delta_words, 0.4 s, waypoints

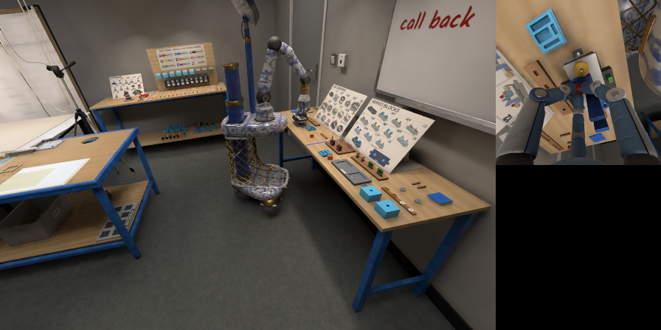R 388 568 1625, 0 100 2, -71 -1 70, 10, tips 0 -13 146, 12 6 146, -11 6 146. Base. Camera 1392, -5 53 85, 100 9 0

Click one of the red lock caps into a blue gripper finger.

R down 6 near 1 close 10t500505498i493497497m505497497
